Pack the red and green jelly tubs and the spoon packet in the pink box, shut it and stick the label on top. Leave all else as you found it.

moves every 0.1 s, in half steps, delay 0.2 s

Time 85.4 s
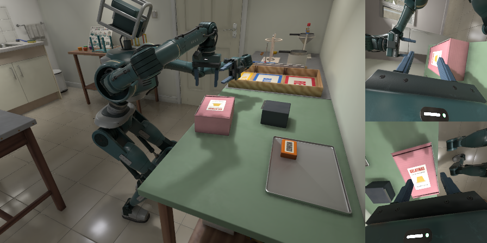C529 R524583472500600500404500530070e472545421 L547588517428516433512599510060e523599590

done
